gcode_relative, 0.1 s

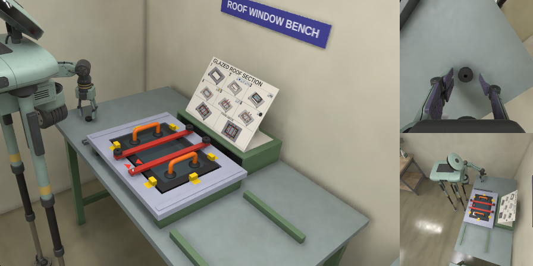R 492 174 46, 0 0 -100, -62 78 0, 55. Base. Camera -286 -1256 953, 64 55 -53, 69 -72 8

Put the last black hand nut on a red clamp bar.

G91 G1 X0.2 Y-0.1 Z-6.3
